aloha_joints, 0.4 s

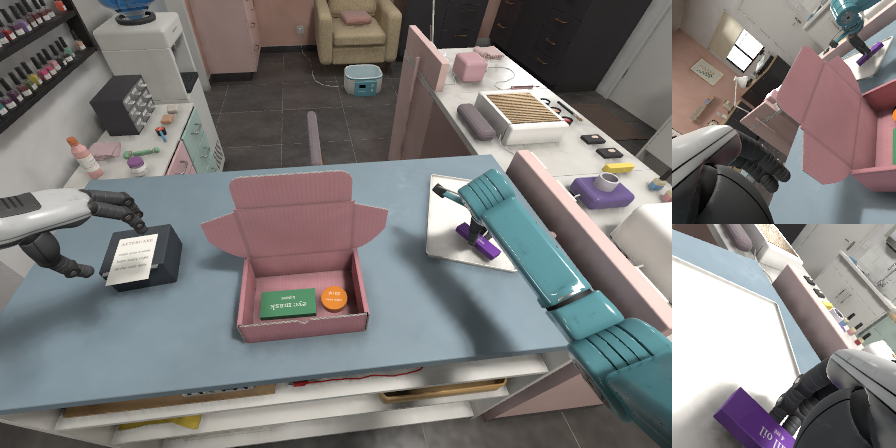R joints 33 26 -23 85 -3 -94 74, 533 -378 899, 0 0 -100, 48 -88 0, 23, tips 15 26 124, 22 64 126, 5 64 125. L joints 29 90 -27 132 84 -37 -2, 408 273 1108, 24 -9 -97, -68 69 -24, 68, tips 15 -5 124, 21 -88 126, 4 -89 125. Torso joints 385. Base. Camera 122 -8 1439, 66 -7 -74, -10 -100 0
[0.508, 1.565, -0.478, 2.311, 1.461, -0.654, -0.036, 0.71, 0.015, -0.005, 0.124, 0.021, -0.088, 0.126, 0.004, -0.089, 0.125, 0.574, 0.459, -0.398, 1.481, -0.047, -1.644, 1.293, 0.24, 0.015, 0.026, 0.124, 0.022, 0.064, 0.126, 0.005, 0.064, 0.125, 0.385, 0.000, 0.000, 0.000]

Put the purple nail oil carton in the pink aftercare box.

[0.506, 1.564, -0.479, 2.310, 1.459, -0.653, -0.036, 0.71, 0.016, -0.006, 0.124, 0.021, -0.089, 0.126, 0.004, -0.088, 0.125, 0.529, 0.402, -0.487, 1.780, -0.087, -1.877, 1.293, 0.08, 0.017, 0.042, 0.120, 0.021, 0.053, 0.123, 0.005, 0.058, 0.123, 0.386, 0.000, 0.000, 0.000]
